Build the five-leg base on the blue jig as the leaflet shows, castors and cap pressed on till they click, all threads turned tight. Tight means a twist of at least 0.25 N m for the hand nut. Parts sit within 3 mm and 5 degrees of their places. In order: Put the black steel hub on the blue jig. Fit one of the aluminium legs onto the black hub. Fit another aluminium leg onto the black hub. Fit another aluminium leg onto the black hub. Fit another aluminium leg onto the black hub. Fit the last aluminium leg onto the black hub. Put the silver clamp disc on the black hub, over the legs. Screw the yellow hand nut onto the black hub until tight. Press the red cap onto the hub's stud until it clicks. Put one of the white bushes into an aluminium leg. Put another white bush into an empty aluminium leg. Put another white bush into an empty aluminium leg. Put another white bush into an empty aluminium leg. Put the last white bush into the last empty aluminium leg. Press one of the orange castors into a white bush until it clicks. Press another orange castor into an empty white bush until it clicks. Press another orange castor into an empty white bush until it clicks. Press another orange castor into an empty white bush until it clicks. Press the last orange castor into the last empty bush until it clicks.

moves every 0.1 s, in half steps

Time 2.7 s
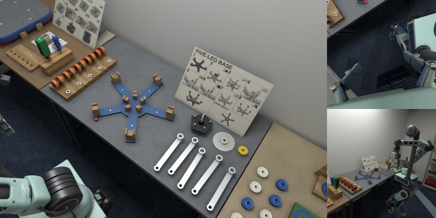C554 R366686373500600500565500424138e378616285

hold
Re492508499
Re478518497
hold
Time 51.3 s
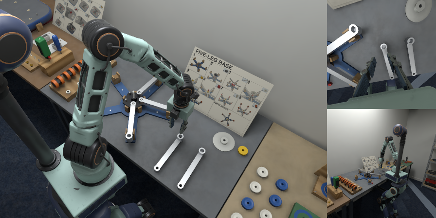C554 R523738402500600501582501443041e463607385

R550520384497498500500
R550522384497498500500
R550524387499498498500
R543536402499498498500e562522486
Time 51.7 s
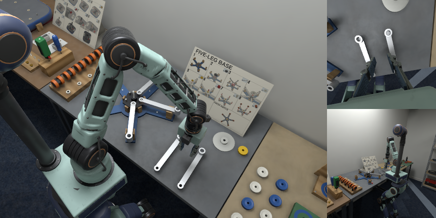C554 R535744373500600500583501444041e476609378

R533546427
R518548461
R506538485
R500522497
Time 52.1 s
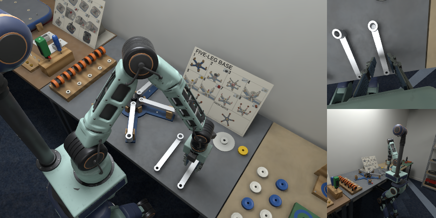C554 R539754362500600500583500445041e487614377

hold
hold
hold
R502514503
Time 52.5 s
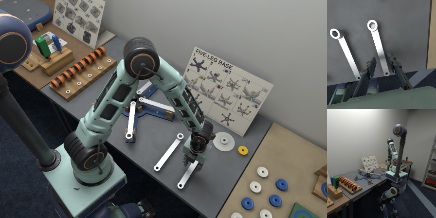C554 R539754362500600500583500445041e487614377

R504530505
R502540503
R501540502
R500532500
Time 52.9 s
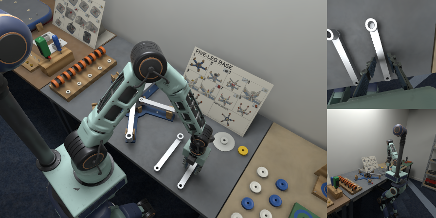C554 R540762363500600500583500445041e493619378

R500524500
R500512500
R500504500
hold
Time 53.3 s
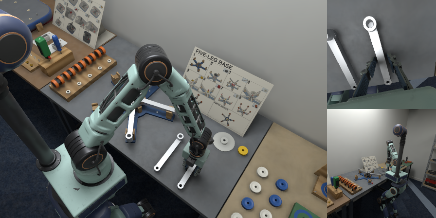C554 R540766363500600500583500445041e495621378

R500500500500500500460
R500500500500500500460
R500500500500500500461
hold
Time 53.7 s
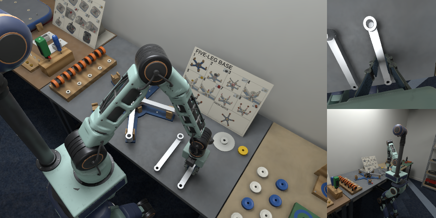C554 R540766363500600500583500445023e495621378

hold
hold
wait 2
R498480501500498500500
R492458506500494500500
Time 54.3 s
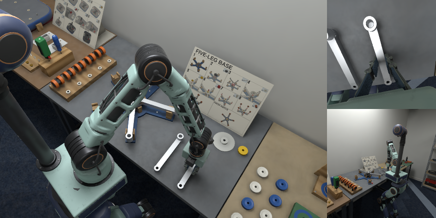C554 R539764363500600500584500445023e494620378

R471444525500480500500
R447440543500464500500e424452500
R425442557500450500500e411448495
R411446568500440500500e403450485
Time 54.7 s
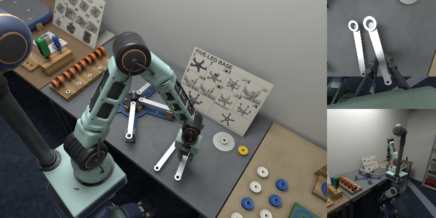C554 R531753370501600500593499463023e478609377

R404456573501434502500
R401462575500432503500
R401464578500432503500
R403466577501434502500
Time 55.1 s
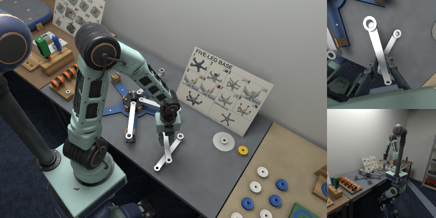C554 R511744386501600499599499512023e460601371

R405470580501434502500
R405472583501432502500
R399482579501430502500
R394490576501430502500
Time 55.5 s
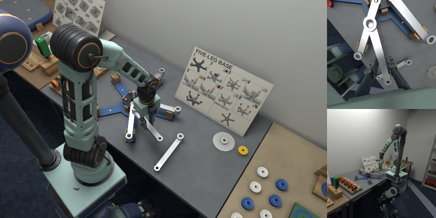C554 R487738406501600499576500565023e450598366

R396496574501432502500
R395498577502430503500
R397500579501430504500
R398500580500432503500e477512543
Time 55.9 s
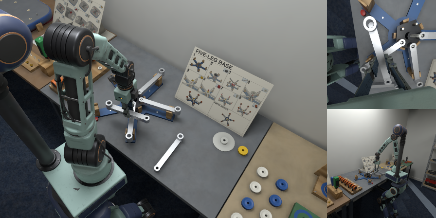C554 R465737423501600500532500595023e446599371

R398502580501432502500e474516548
R400506576502434503500
R414508565502442503500
R433512554501454502500
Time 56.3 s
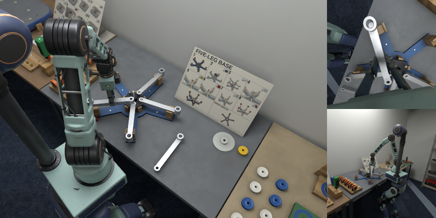C554 R444738440500600499484501599023e441603381

R460520533501472502500
R484526515501490502500
R497518502502498503500
R500504500501500502500
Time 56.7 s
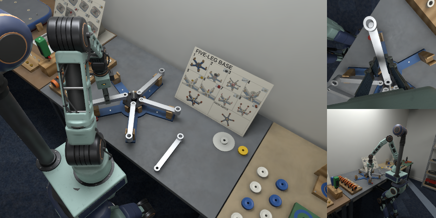C554 R438743445500600500471500596023e440606388

hold
hold
R501506502
R502512503500502500500
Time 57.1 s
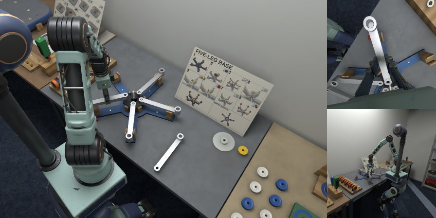C554 R438744445500600500471500596023e440606388

R502516503
R501514502
R500514500
R499516498
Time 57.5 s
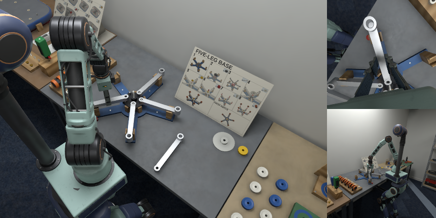C554 R439747445500600500471500596023e440608391

R500518497
R500516500
R500514500
R500512500
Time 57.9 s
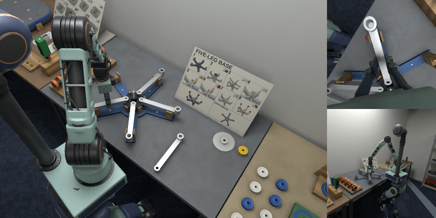C554 R439751445500600500472500596023e440610394

hold
hold
R500498500
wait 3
R500500500500500500513
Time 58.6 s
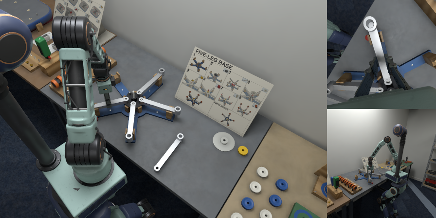C554 R439752445500600500472500596023e440610394

hold
hold
hold
hold
hold
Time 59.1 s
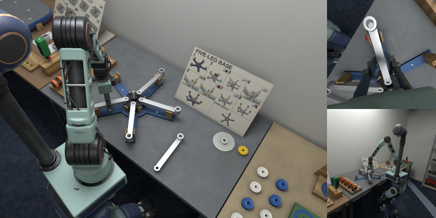C554 R439752445500600500472500596036e440610394

R500482500
R502460499500502500500
R511438492500510500500
R525426481500522500505
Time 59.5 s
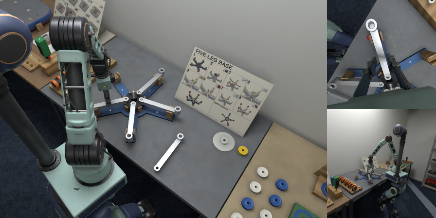C554 R439746445500600500473500596036e441606388

R550436460500544500500
R572456443498566501500
R588472431498580501500
R596480425497588500500
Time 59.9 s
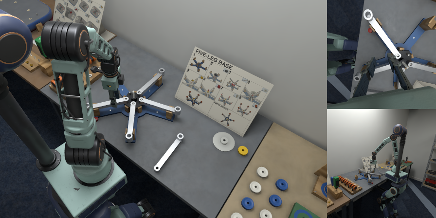C554 R454733433499600501519499598041e444599372

R601490421497592500500
R601498421497592500500
R603504424497592500500
R606506427499592498500
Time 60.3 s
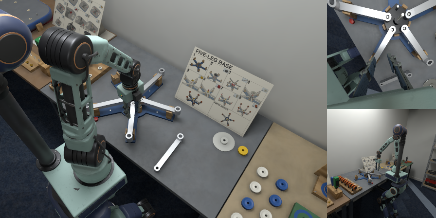C554 R475731415499600501578500563041e447597362

R604516428498592497500
R601526425496590498500
R596532422497588500500
R591534418499588498500e531512537
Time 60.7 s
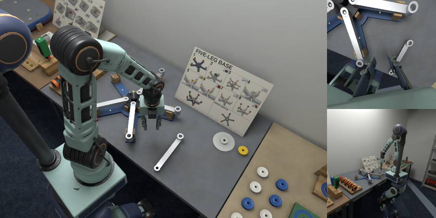C554 R497736399499600501600501498041e453598364

R586534422498582497500
R579536435498572497500
R558550454499552498500
R537564472499530498500
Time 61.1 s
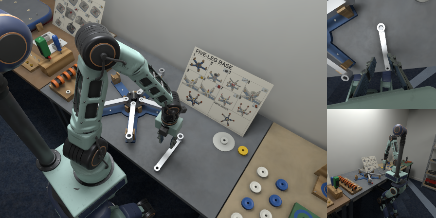C554 R512745384499600501585501448041e463603373

R518560487499514498500
R505542496499504498500
R499520498
hold
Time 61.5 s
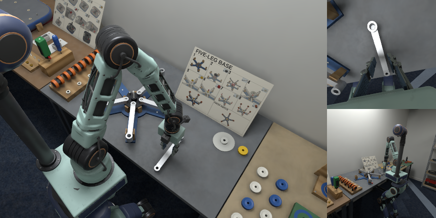C554 R514754382499600500582500443041e472607379

R500500500
hold
R500504500
R500516500
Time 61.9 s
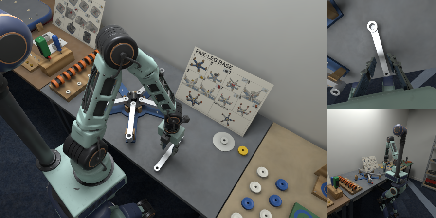C554 R514755382500600500582500443041e472608379

R498530501499498498500
R500538503
R500540500500500500500
R502534499
